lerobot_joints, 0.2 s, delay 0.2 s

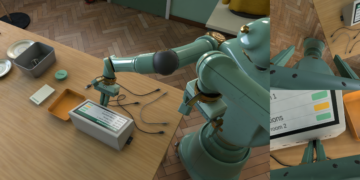R joints 123 -17 129 94 80 81 42, 611 -318 52, 45 32 -83, 58 -82 -1, 10. L joints 148 20 -96 90 -89 125 -152, 406 59 354, 0 0 -100, 0 -100 0, 110. Torso joints 252. Camera 700 278 924, -24 -56 -80, -90 44 -3
{"right_j1.pos": 123.3, "right_j2.pos": -16.9, "right_j3.pos": 129.1, "right_j4.pos": 93.7, "right_j5.pos": 80.2, "right_j6.pos": 81.2, "right_j7.pos": 42.2, "right_grip.pos": 9, "left_j1.pos": 148.5, "left_j2.pos": 19.7, "left_j3.pos": -95.9, "left_j4.pos": 89.8, "left_j5.pos": -89.3, "left_j6.pos": 124.7, "left_j7.pos": -151.8, "left_grip.pos": 100, "t1.pos": 252.3}

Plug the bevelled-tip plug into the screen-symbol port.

{"right_j1.pos": 123.6, "right_j2.pos": -16.3, "right_j3.pos": 129.5, "right_j4.pos": 94.8, "right_j5.pos": 81.0, "right_j6.pos": 81.9, "right_j7.pos": 40.0, "right_grip.pos": 0, "left_j1.pos": 148.5, "left_j2.pos": 19.5, "left_j3.pos": -95.8, "left_j4.pos": 89.7, "left_j5.pos": -89.2, "left_j6.pos": 124.7, "left_j7.pos": -151.8, "left_grip.pos": 100, "t1.pos": 252.2}
